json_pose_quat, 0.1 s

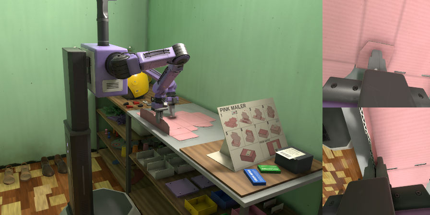R 378 -61 53, 0 0 -100, 100 7 0, 7. L 561 86 28, -4 -31 -95, -99 -9 7, 0. Base. Camera -386 -1506 649, 45 84 -30, 89 -46 4
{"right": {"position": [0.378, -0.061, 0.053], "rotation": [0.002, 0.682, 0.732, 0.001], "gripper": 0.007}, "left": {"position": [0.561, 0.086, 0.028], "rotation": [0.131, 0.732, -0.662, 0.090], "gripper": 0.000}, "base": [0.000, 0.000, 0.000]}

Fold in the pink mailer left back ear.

{"right": {"position": [0.378, -0.061, 0.052], "rotation": [0.003, 0.679, 0.734, -0.001], "gripper": 0.000}, "left": {"position": [0.561, 0.086, 0.017], "rotation": [0.132, 0.732, -0.662, 0.092]}}
